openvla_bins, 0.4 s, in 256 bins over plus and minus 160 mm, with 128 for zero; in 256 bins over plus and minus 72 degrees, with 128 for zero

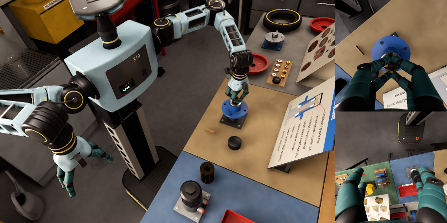R -222 166 639, 13 65 75, 66 -62 42, 112, tips 19 -66 131, 19 66 131, -19 66 131, -19 -66 131. L 319 -62 1068, 13 65 75, 88 -42 21, 0, tips 19 7 130, 19 -7 130, -19 -3 130, -19 5 130. Base. Camera 951, -13 -65 -75

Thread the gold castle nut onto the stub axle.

128 128 128 128 128 128 255 128 128 128 128 128 128 128 128 128 128 128 128 128 129 128 139 187 196 1 128 128 128 128 128 128 128 128 128 128 128 128 128 128 128
